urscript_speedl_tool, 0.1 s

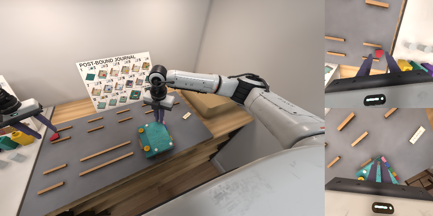R -16 461 347, 0 100 0, 93 0 -36, 13. L -551 452 268, 0 100 0, -75 0 -67, 49. Base. Camera 527, 0 73 69, 100 0 0

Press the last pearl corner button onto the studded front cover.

speedl(in_tool([0.005, -0.004, 0.004, 0.00, 0.00, 0.00]), a=5) # right
rq_move(243) # right
speedl(in_tool([0.000, 0.000, 0.000, 0.00, 0.00, 0.00]), a=5) # left
rq_move(158) # left
set_base([0.000, 0.000, 0.00])
